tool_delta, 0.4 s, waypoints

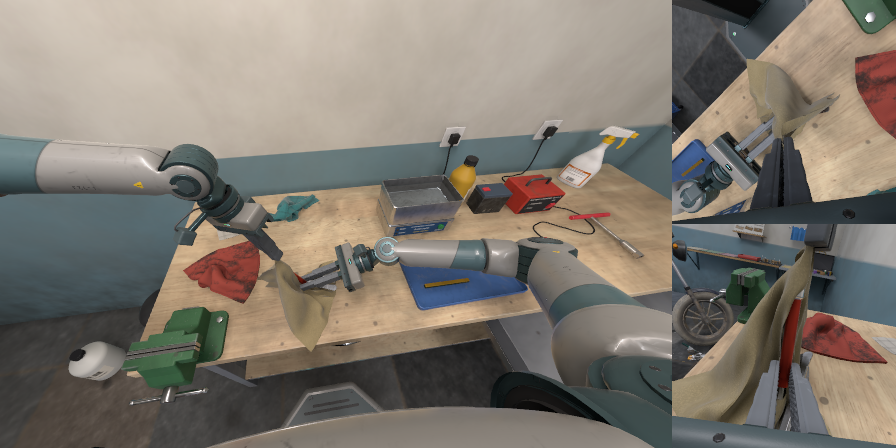R -92 608 309, -92 35 -19, -21 -3 98, 14. L -148 458 309, 33 94 3, -88 29 38, 2. Base. Head -8 48. Camera 1575, 0 75 67, 100 0 0

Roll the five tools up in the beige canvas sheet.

R491498500500497500490 L497499486500500500502 B500500500
